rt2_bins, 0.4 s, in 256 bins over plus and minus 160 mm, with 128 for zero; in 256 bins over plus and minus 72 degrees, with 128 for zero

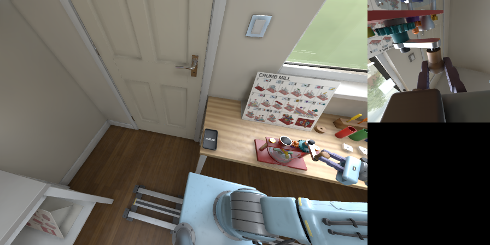R 330 -310 192, 50 86 -8, -87 49 -8, 27. Base. Camera 12 201 661, 58 14 -80, 23 -97 0

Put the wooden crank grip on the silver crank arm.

0 128 128 128 128 128 128 17 128 128 128
